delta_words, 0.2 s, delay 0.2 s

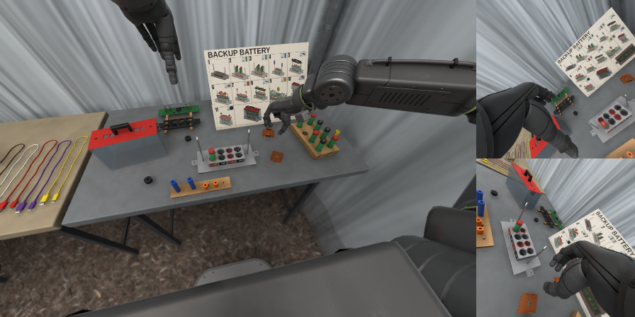R 111 340 373, 0 100 0, -70 0 71, 27, tips 12 20 104, 20 60 105, 5 59 105, -8 34 56, -18 33 50. L -121 141 329, 0 100 0, 19 0 -98, 81, tips 13 10 103, 18 -89 104, 3 -90 105, -11 -90 102, -24 -88 86. Base. Camera 507, 0 80 61, 100 0 0

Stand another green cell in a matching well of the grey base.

R right 108 down 1 away 42 ccw 2t500500500i500499500m499500500r500500499l500500500 L right 0 tipaway 0 B500500500
